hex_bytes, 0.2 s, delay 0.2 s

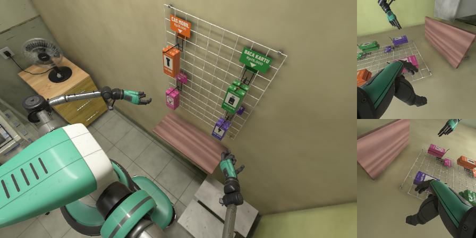R 292 866 291, 71 36 61, -65 1 76, 76, tips 15 1 125, 24 92 125, 7 92 126, -10 40 66, -21 39 60. L -206 865 694, 54 50 67, -78 1 62, 76, tips 15 -1 125, 23 -92 126, 6 -92 126, -10 -40 66, -21 -39 59. Base. Camera 1131, 1 85 52, 100 -1 0

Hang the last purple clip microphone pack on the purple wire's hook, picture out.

7A778A83674B8977AF34580080080080080080080080080080080080080080080080080080080080080034E800800800800800800800800800800800800800800800800800800
